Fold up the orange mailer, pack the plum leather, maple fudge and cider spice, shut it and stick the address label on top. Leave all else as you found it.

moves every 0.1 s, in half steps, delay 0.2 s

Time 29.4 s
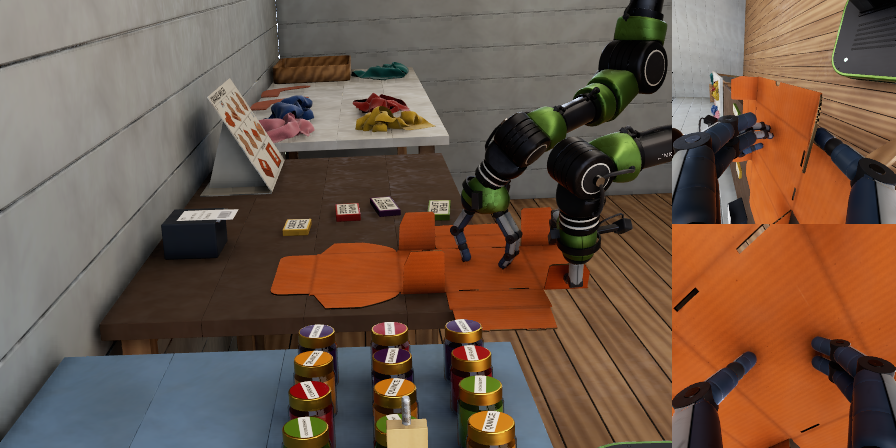C516 R561634653500600500585499447060t500461645i512538646m488538646e640554696 L588619613507554584504584446062t500541645i512462647m488462647e663557604

Rt500497501 L505552592t500497500
L504562566
L502550538
Ri500501501 L501532518
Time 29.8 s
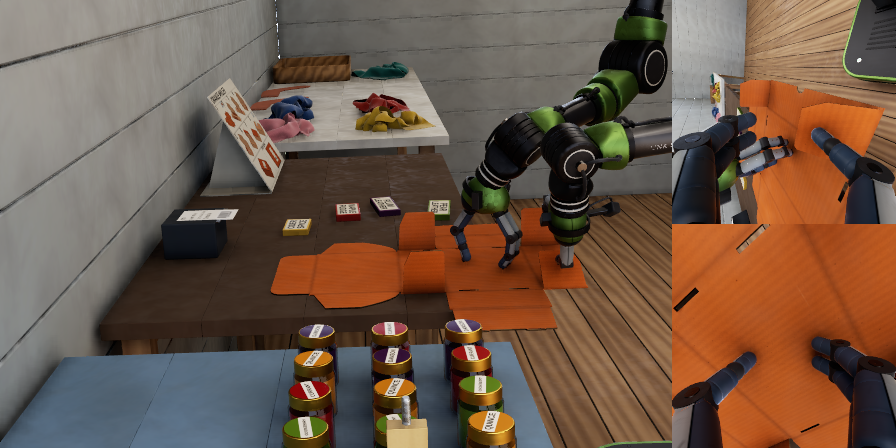C516 R561634653500600500585500447060t500461645i512538646m488538646e640554696 L588618629507554584504584446060t500539646i512462647m488462647e667557603

hold
L500500494t500502500
Rt500498501m500502501 L497460456t500504500
L497424416
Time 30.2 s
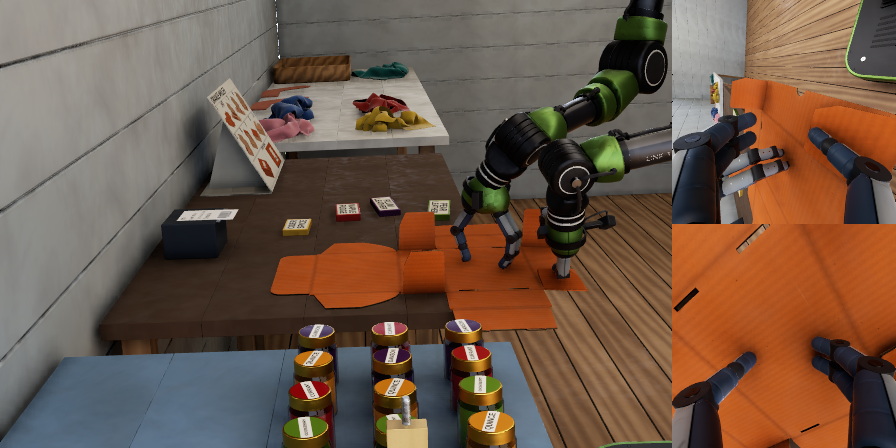C516 R561634653500600500585500447060t500461645i512538646m488538646e640554696 L588626635507553585504585447056t500535645i512462647m488462647e666557602

L497422416t500504500
L501446442
Lt500501500
Rm500501500 Lt500499500
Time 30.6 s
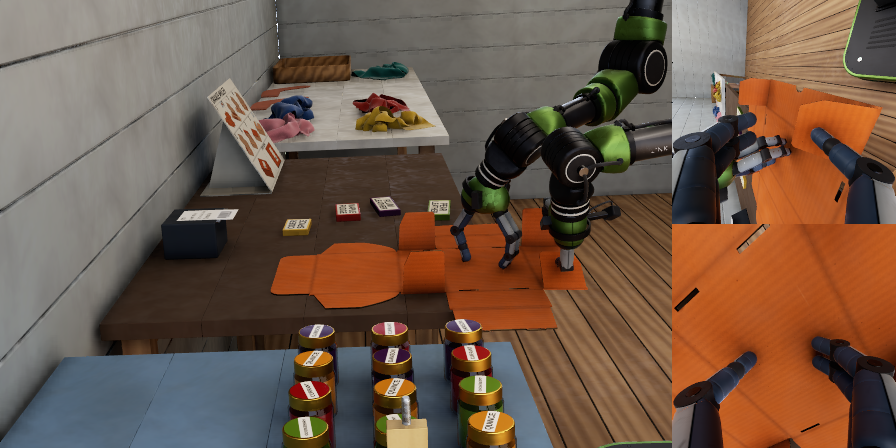C516 R561633653500600500585500447060t500461646i512538647m488539647e640554696 L588618627507553585504585447060t500539645i512462647m488462647e667557603

Lt500499500
Ri500502500
hold
hold
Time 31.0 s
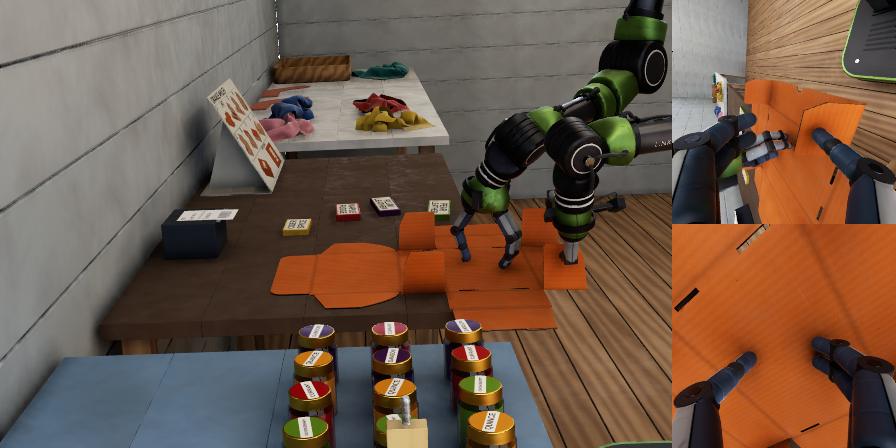C516 R561633653500600500585500447060t500461646i512538647m488538647e640554696 L588615623507553585504585447061t500540645i512462647m488462647e667557604

L498500500
Rt500497500 L496502500
Rm500500501
Rm500500501
L500500502
hold
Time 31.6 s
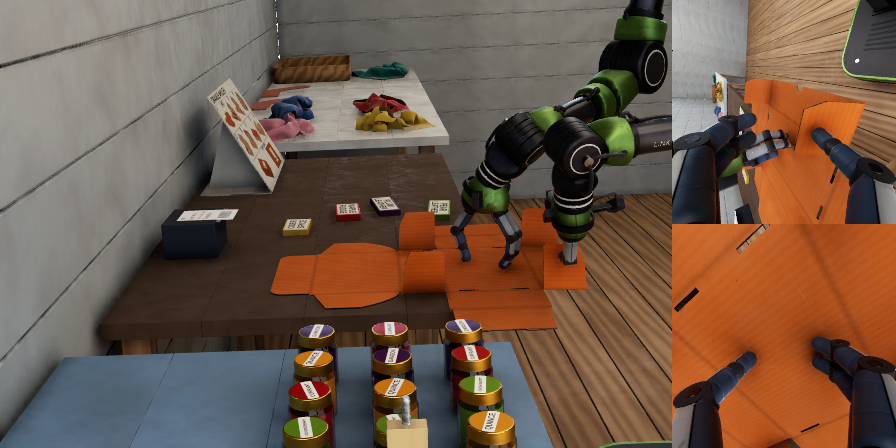C516 R561634653500600500585500447060t500461646i512538646m488538647e640554696 L588615623507553585504585447060t500539645i512462647m488462647e666557604

Rm500501500
Rm500501500
R504516504 L513500487500500496500
R504522504m500501500 L538502464499500486500
R504524504m500500501 L564518458499500482500
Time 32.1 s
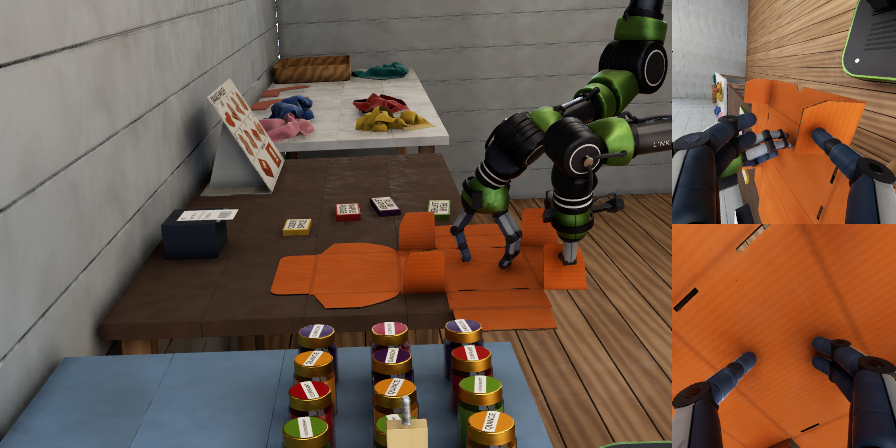C516 R561634653500600499585499447061t500461645i512539647m488538647e640554696 L588615623507553585504585447060t500539645i512462647m488462647e666557604

Ri500500501m500500501 L583546475
L577580508
L552606539
Rt500498501 L509602550
